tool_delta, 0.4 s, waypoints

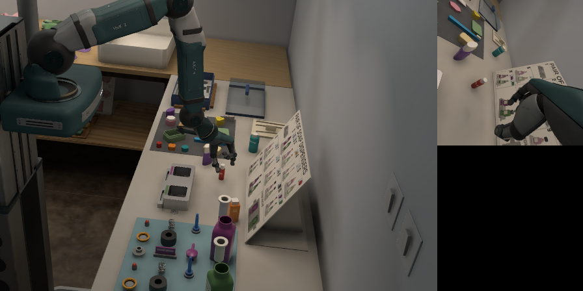R 108 902 1404, 22 96 -18, 75 -5 66, 31, tips 15 15 125, 15 78 126, 6 44 74. Base. Camera 1026, 5 51 86, 100 -10 0

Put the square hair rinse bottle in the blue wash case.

R408452535503478497498t500501500i500499500m500499501 B500500500
